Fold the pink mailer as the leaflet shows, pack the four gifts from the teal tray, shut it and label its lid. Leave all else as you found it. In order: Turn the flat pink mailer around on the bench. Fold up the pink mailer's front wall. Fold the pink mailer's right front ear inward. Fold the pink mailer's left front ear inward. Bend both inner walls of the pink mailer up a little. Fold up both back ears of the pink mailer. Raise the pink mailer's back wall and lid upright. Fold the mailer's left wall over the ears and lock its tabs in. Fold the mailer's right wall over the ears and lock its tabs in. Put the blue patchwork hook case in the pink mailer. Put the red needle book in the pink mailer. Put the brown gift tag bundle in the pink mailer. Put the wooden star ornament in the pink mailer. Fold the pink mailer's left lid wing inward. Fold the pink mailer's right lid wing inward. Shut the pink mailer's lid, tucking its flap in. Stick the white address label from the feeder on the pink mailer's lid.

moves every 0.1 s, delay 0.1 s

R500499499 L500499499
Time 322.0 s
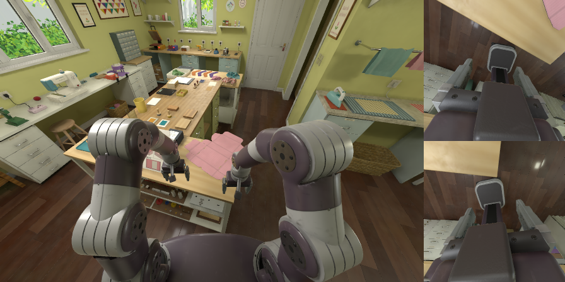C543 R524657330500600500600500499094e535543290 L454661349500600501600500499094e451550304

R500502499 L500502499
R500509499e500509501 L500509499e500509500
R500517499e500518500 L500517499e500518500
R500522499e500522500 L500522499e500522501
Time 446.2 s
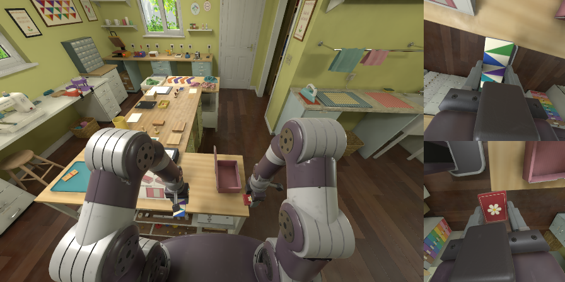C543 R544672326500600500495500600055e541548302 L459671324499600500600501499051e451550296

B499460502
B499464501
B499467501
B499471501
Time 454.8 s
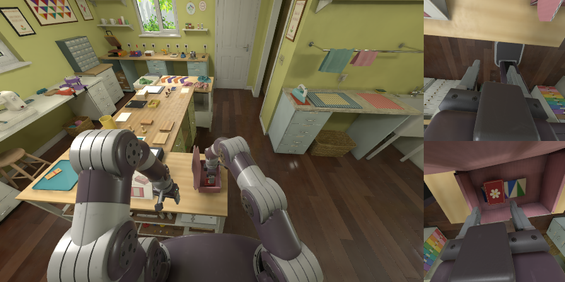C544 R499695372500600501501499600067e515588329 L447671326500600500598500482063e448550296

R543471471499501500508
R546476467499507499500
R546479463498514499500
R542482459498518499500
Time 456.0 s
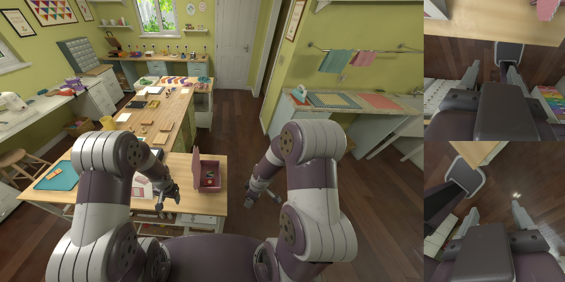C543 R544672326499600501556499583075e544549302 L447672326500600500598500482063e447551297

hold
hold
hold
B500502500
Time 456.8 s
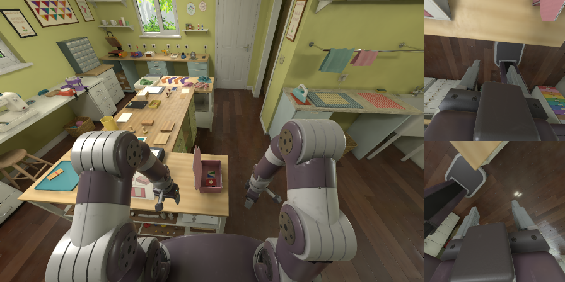C543 R544672326500600500557500582075e544549302 L447672326499600500598501482063e448551296

B501524499
B501529499
B501533500
B502536500
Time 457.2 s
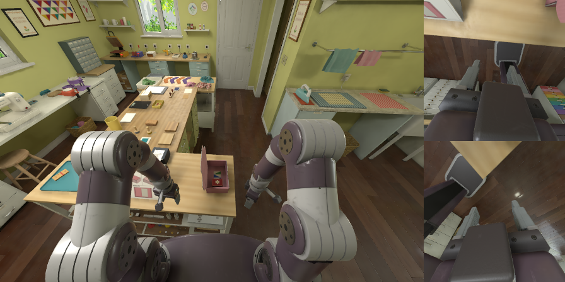C543 R544672326500600500557500582075e545549301 L447672326500600500598500482063e449551296

B502540499
B502544499
B502548499
B502552499
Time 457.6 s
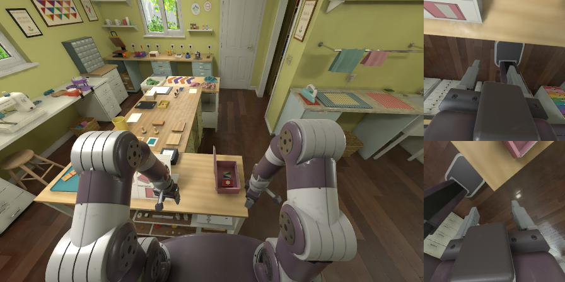C543 R544672326500600500557500582075e546549301 L447672326500600500598500482063e450551296

B502555498
B502557498
B502559499
B503562499
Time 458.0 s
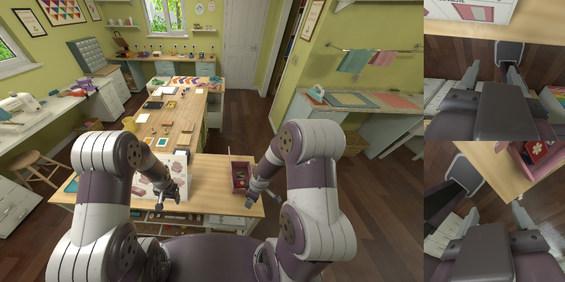C543 R544672326500600500557500582075e547549301 L447672326500600500598500482063e451551296

B503564498
B503568498
B503568499
B503571499
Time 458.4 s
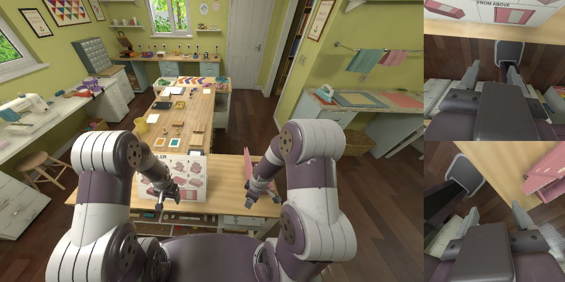C543 R544672326500600500557500582075e547549301 L447672326500600500598500482063e451551296

B502572498
B503572498
B503573499
B503573499
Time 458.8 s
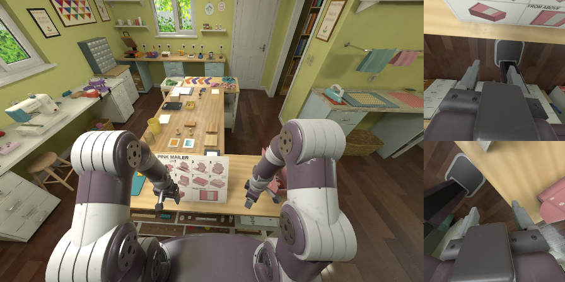C543 R544672326500600500557500582075e548549302 L447672326500600500598500482063e452551297

B503573498
B503574498
B503572498
B503572498
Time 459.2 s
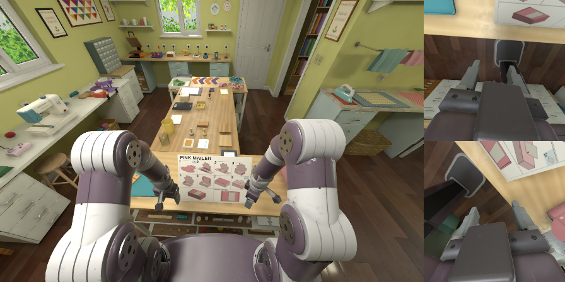C543 R544672326500600500557500582075e548549301 L447672326500600500598500482063e452551296

B503572499
B503570499
B503568498
B502566498
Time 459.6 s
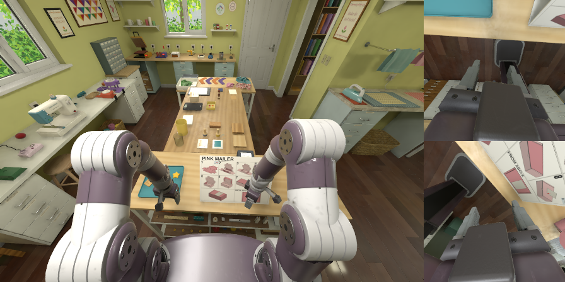C543 R545672326500600500557500582075e548549301 L447672326500600500598500482063e452551296

B502564499
B503563499
B503560498
B502556498
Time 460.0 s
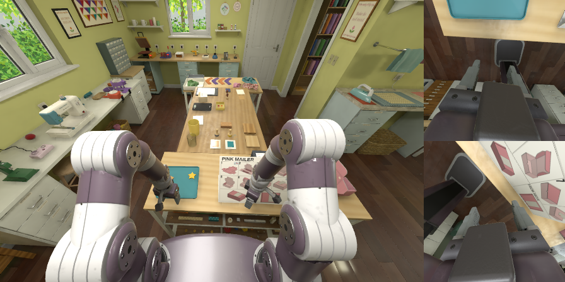C543 R545672326500600500557500582075e547549302 L447672326500600500598500482063e451551297

B502554499
B502550499
B502547499
B502543499
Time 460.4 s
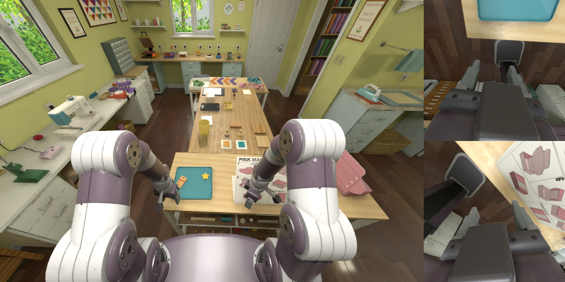C543 R545672326500600500557500582075e547549301 L448672326500600500598500482063e451551296

B501541499
B501536499
B501532499
B501528500
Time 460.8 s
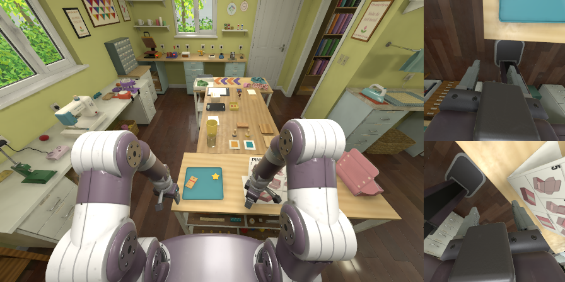C543 R545672326500600500557500582075e546549301 L448672326500600500598500482063e450551296

B501524500
B501519500
B501515499
B501510499
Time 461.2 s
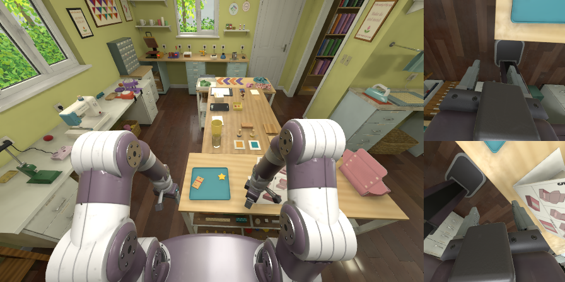C543 R545672326500600500557500582075e545549301 L448672326500600500598500482063e449551296

B500506500
hold
hold
hold
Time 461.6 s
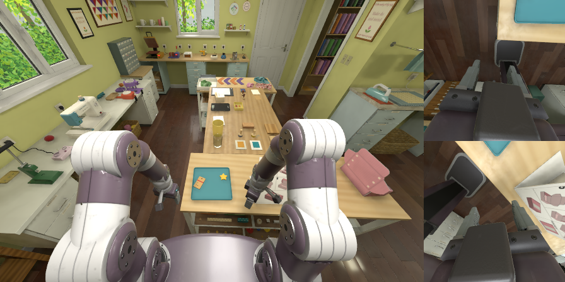C543 R545672326500600500557500582075e544549301 L447672326500600500598500482063e448551296

hold
hold
L512509521500503500506
L525518543500507500500
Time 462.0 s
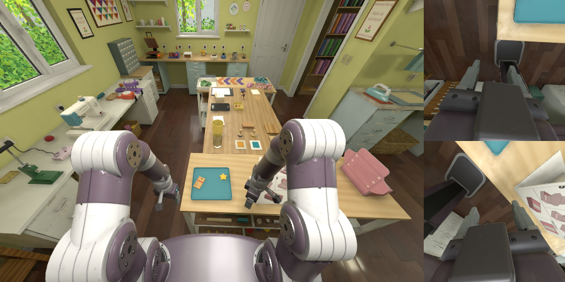C543 R544672326500600500557500582075e544549302 L448672328500600500598500481063e448551297

L530521551500508500500
L530520551501508499500
L530520550501508499500
L529521550501508499500
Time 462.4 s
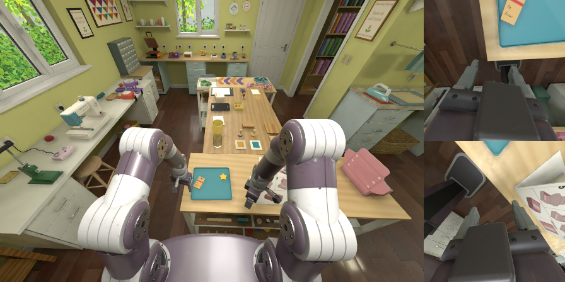C544 R544672326500600500557500582075e544549301 L461682349500600499595500469069e455563312

L529523548501508499500
L528526547502508499500
L522528538502507499500
L516530528501505499500
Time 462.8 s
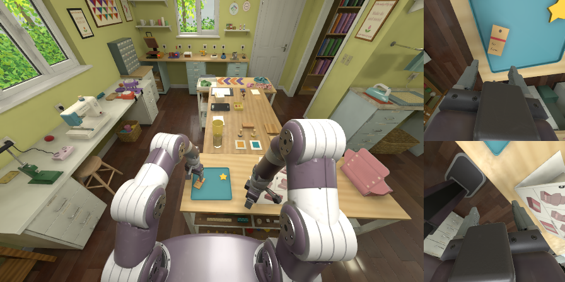C544 R544672326500600500557500582075e544549301 L474693370500600499591500458069e463580326

L511526518
L506519510502501500500
L503509504
hold
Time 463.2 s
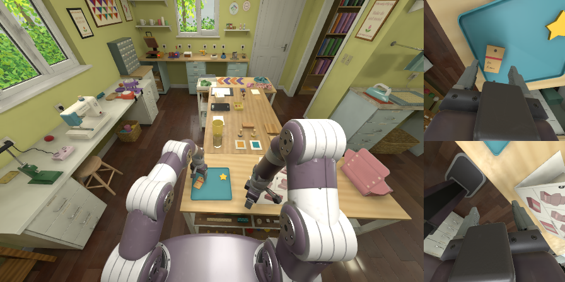C544 R544672325500600500557500582075e544549301 L478704377500600499589500455069e466594332

hold
L499500499
hold
hold
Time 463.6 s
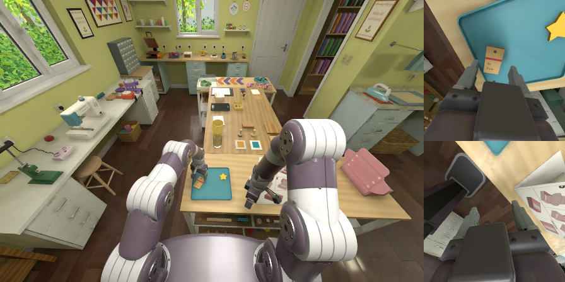C544 R544672326500600500557500582075e544549301 L478704377500600500589500455069e466594332

L499499500
hold
L499499499
hold
L499499499
hold
L500509500
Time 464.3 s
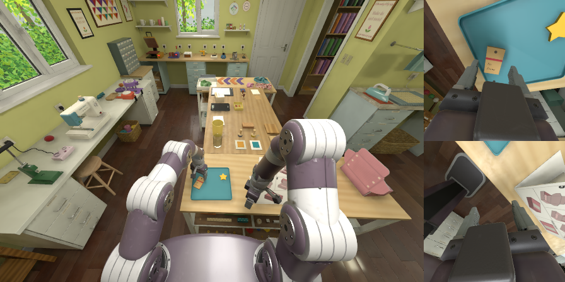C544 R544672326500600500557500582075e544549301 L478704378500600500589500455069e466594333

L502528502
L502534502
L501526501
L500514500
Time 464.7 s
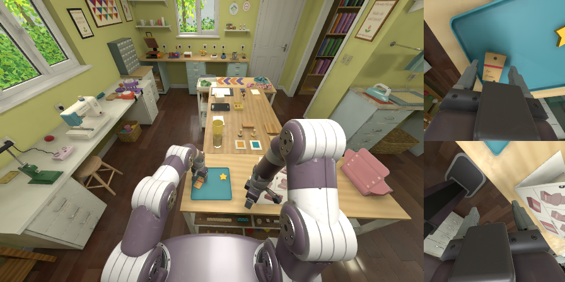C544 R544672326500600500557500582075e544549301 L478714379500600499589500455069e467603335

L500505499
L500500498
hold
hold
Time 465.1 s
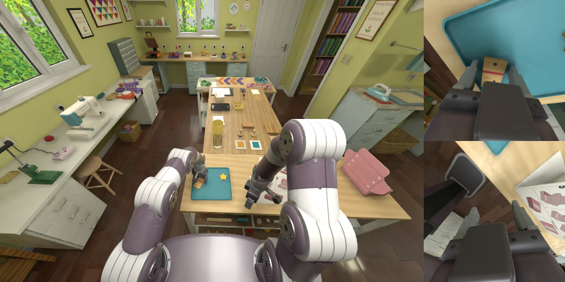C544 R544672325500600500557500582075e544549301 L479718379500600500589500455069e467607335

L499499499500500500460
L499499499500500500460
L500499499500500500473
hold
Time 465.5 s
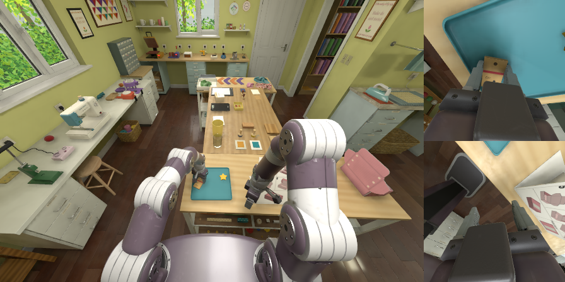C544 R544672325500600500557500582075e544549301 L478718379500600500589500455047e467607335

hold
L499498499
L499494499
L500482499
L500472499
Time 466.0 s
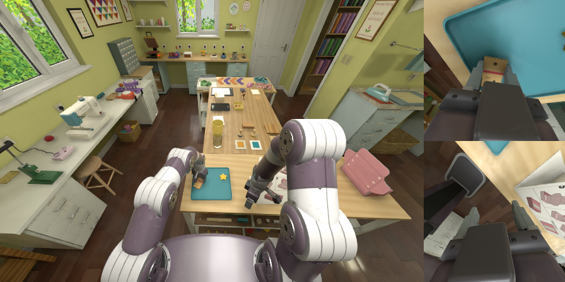C544 R544672325500600500557500582075e544549301 L478717378500600500589500455047e467606335

L500479498
L500492499
hold
hold
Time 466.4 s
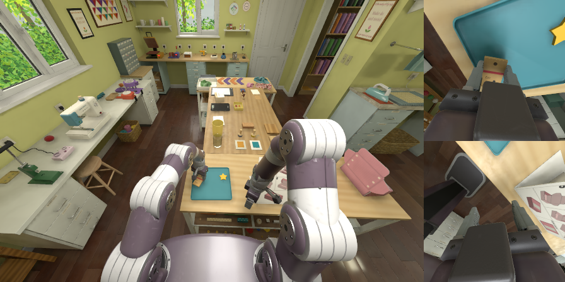C543 R544672326500600500557500582075e544549301 L479709379500600500589500455047e467599334

R480501515500500500503 L494478489500501500500
R460504531500499500500 L488457477500505500500
R454506536500494500495 L482455468500514499500
R457508539501488501500 L479463462499522500500
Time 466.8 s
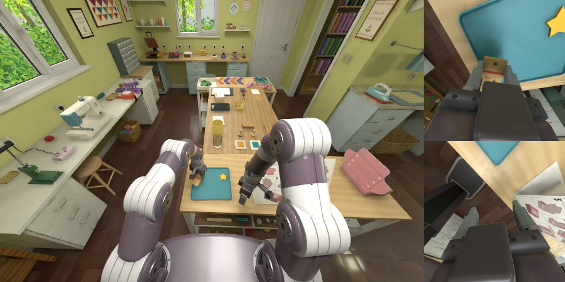C544 R536673333500600499556500583078e538551305 L476700374500600501588501452047e465589330

R466514545501483501500 L477471457498526500500
R478520549501482501500 L477477455498527500500
R485524551501482501500 L477479454499527501500
R489526552501481501500 L476479453499527501500
